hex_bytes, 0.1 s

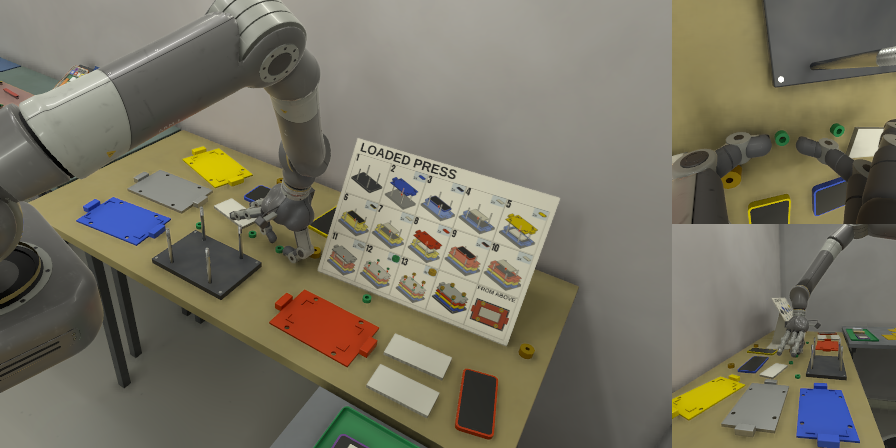R -76 781 985, -19 97 16, -73 -24 63, 29, tips 0 -27 158, 30 125 157, 0 25 161, -30 125 156. Base. Camera 794, 4 58 81, 100 -7 0

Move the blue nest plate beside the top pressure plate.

7FF8107C4800800800CEE800800800800800800800800800800800800800800800
